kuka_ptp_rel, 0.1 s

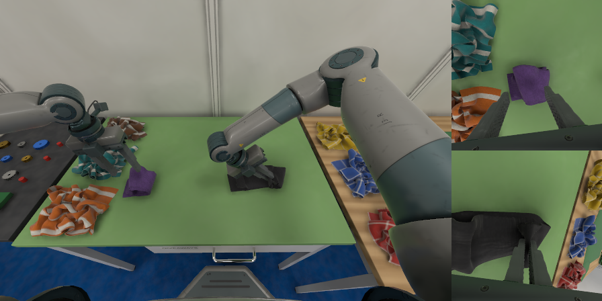R joints 98 8 -122 113 -91 102 -84, 484 -160 836, 9 -69 -72, 10 -71 69, 9. L joints 103 69 -106 128 93 -80 66, 464 343 905, 2 -8 -100, 15 -99 8, 70. Torso joints 649. Base. Head 0 48. Camera 134 3 1372, 67 0 -75, 0 -100 0

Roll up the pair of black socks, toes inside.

R: GRIP(4.3)
